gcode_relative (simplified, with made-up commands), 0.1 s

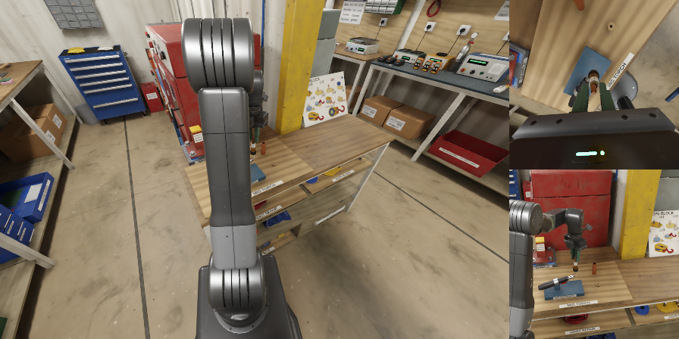R 566 -122 1080, 0 0 -100, -59 -81 0, 19. Camera -87 -15 1524, 72 -12 -69, -17 -99 0

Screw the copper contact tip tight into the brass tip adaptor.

G91 G1 X-0.5 Y-0.2 Z0.3 A0.0 B0.0 C1.4 S0.0
